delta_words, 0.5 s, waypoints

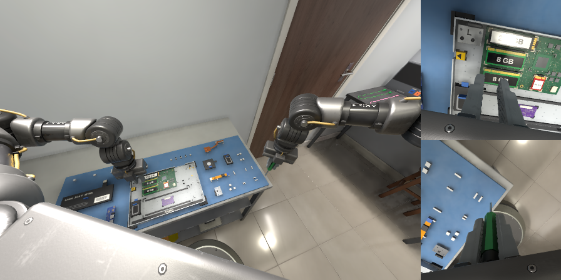R 265 525 325, 0 100 0, 92 0 -39, 16. L -318 588 289, 0 100 0, 97 0 26, 19. Base. Head 14 48. Camera 692, 0 74 67, 100 0 0

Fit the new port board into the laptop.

R right 0 close 16 L left 99 down 34 near 134 ccw 3 B500500500 E499500
